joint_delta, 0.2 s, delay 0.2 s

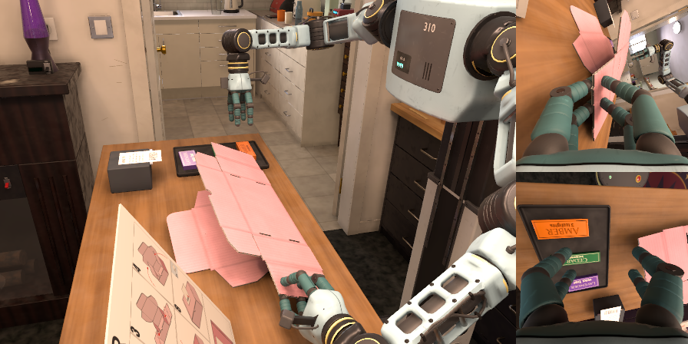R joints 38 71 -41 103 86 -87 -65, 433 -350 150, 0 20 -98, -1 98 20, 81, tips 19 -48 131, 19 49 131, -19 49 131, -19 -48 131. L joints 22 41 -29 46 135 -86 38, 461 265 53, 19 -96 -18, -37 -24 90, 0, tips 19 5 129, 19 -8 131, -19 -9 132, -19 3 130. Torso joints 814. Base. Camera 660 804 570, -21 -87 -45, -97 23 1

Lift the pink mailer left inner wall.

R501500500499500499500501t500501500i500499500m500500500r500501500 L421533568619544503237500t500479488i500535474m500539468r500469476 B500500500
